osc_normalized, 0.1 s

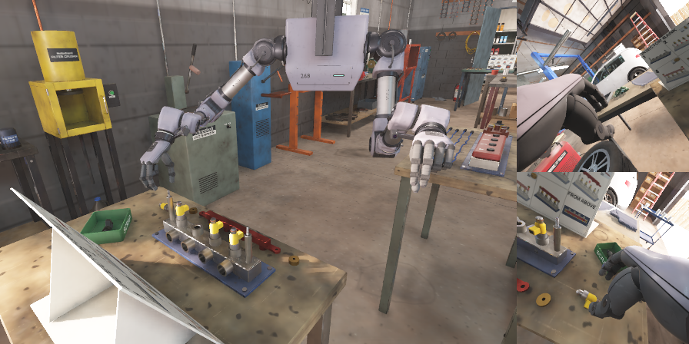R 481 -484 97, 9 19 -98, 90 -43 0, 54, tips 15 12 124, 24 81 125, 5 81 125, -11 40 66, -27 37 59. L 631 231 225, 60 -14 -79, -77 17 -62, 36, tips 15 -22 124, 23 -72 125, 5 -72 125, -11 -40 66, -27 -37 59. Base. Camera 1263 51 495, -89 -24 -38, -24 97 -3

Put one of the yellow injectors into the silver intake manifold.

[0.003, 0.002, -0.046, 0.003, 0.003, 0.017, -0.12, 0.000, 0.000, 0.000, 0.000, 0.000, 0.000, 0.000, 0.000, 0.000, 0.000, 0.000, 0.000, 0.000, 0.000, 0.000, 0.000, 0.000, 0.000, 0.000, 0.000, 0.000, 0.26, 0.000, 0.000, 0.000, 0.000, 0.000, 0.000, 0.000, 0.000, 0.000, 0.000, 0.000, 0.000, 0.000, 0.000, 0.000, 0.000, 0.000, 0.000]
